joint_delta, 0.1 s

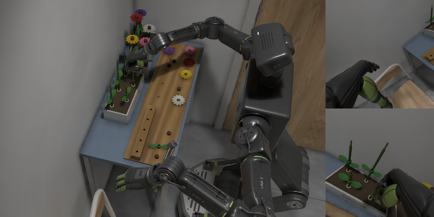R joints 68 43 -67 96 50 -66 56, 589 -167 922, 4 18 -98, 100 0 4, 10, tips 15 29 124, 16 65 126, 7 43 72, -10 41 64, -21 39 59. L joints 54 104 -38 116 94 -67 19, 382 448 1071, 0 0 -100, -100 0 0, 96, tips 15 12 123, 21 -106 124, 4 -106 125, -13 -107 122, -28 -104 102. Torso joints 395. Base. Camera 221 992 2254, 11 -60 -80, -97 -25 5

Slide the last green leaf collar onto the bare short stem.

R500500500500500500500501t500499500i500500500m500500502r500500501l500500500 B500500500
